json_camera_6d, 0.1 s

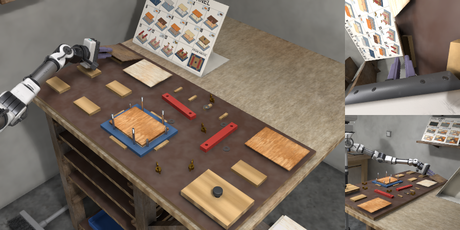R -268 -262 1746, 66 -15 74, -25 88 40, 13. Base. Camera 1837, 0 -77 -63
{"arm": {"position": [-0.268, -0.262, 1.746], "rotation": [0.710, 0.447, -0.544, -0.246, 0.881, 0.403], "gripper": 0.013}, "base": [0.000, 0.000, 0.000]}

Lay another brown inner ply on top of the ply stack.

{"arm": {"position": [-0.268, -0.262, 1.747], "rotation": [0.710, 0.447, -0.544, -0.246, 0.881, 0.403], "gripper": 0.000}, "base": [0.000, 0.000, 0.000]}
